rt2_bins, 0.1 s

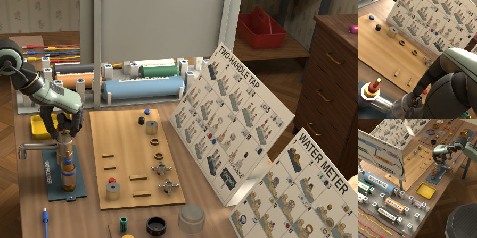R 456 139 134, 0 0 -100, 99 17 0, 13, tips 18 33 148, 21 78 150, 8 53 84, -13 49 74. Base. Camera 620 -978 929, 10 83 -55, 99 -6 9

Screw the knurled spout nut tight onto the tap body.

0 128 128 127 129 128 104 255 128 128 128 128 128 128 128 128 126 128 129 127 128 128 128
